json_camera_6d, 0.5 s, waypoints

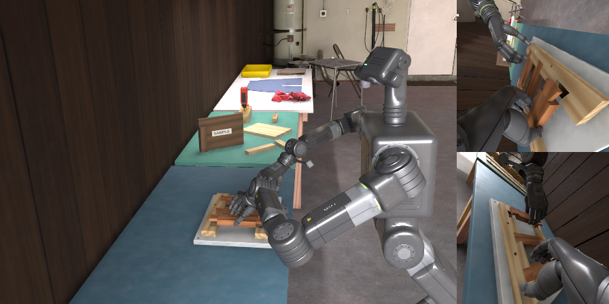R 154 172 1819, -23 93 29, -75 2 -66, 52, tips 15 13 125, 21 80 125, 4 80 125, -12 81 122, -28 83 110. L 33 239 1649, -54 75 38, -17 35 -92, 36, tips 15 -21 124, 21 -72 126, 4 -72 126, -13 -62 121, -28 -67 109. Base. Camera 842, -4 -94 -34
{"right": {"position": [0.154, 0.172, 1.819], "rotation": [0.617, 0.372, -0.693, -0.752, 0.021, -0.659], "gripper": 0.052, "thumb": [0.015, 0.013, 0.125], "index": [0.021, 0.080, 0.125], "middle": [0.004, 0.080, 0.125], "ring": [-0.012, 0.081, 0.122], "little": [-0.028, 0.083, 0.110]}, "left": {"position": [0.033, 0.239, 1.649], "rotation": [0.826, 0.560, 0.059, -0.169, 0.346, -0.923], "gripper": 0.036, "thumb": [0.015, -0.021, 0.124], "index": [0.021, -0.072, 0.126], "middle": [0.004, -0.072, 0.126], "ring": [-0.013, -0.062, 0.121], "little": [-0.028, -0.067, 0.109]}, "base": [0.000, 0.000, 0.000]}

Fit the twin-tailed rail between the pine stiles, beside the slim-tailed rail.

{"right": {"position": [0.157, 0.188, 1.824], "rotation": [0.618, 0.372, -0.693, -0.752, 0.024, -0.658], "gripper": 0.052, "thumb": [0.016, 0.013, 0.125], "index": [0.021, 0.080, 0.125], "middle": [0.004, 0.079, 0.125], "ring": [-0.012, 0.081, 0.122], "little": [-0.028, 0.082, 0.110]}, "left": {"position": [0.036, 0.242, 1.649], "rotation": [0.824, 0.564, 0.060, -0.170, 0.346, -0.923], "gripper": 0.021, "thumb": [0.017, -0.047, 0.117], "index": [0.020, -0.057, 0.122], "middle": [0.004, -0.062, 0.123], "ring": [-0.013, -0.062, 0.121], "little": [-0.028, -0.067, 0.109]}, "base": [0.000, 0.000, 0.000]}
